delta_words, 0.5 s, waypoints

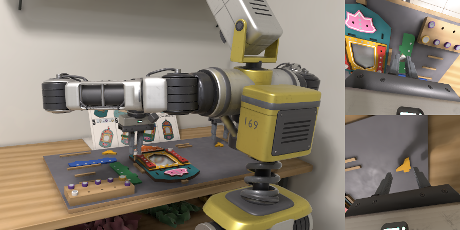R 247 448 1429, 0 100 0, 86 0 50, 58. L -98 395 1044, 0 100 -1, -87 -1 -50, 16. Base. Camera 509, 2 25 97, 100 -7 0

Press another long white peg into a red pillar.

R up 1 tipaway 0 L right 53 down 25 away 54 tipaway 0 close 16 B499500500
